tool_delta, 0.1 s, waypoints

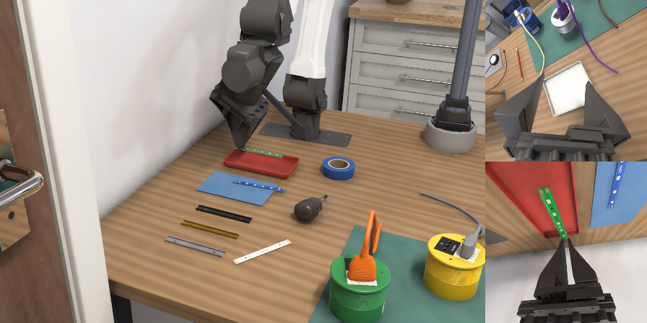R -1 454 948, -43 87 24, -43 4 -90, 9. L 626 377 670, -34 67 -66, -48 48 73, 75. Camera 1282, 0 46 89, 100 0 0

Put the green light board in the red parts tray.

R503493504502499498496 L500500500
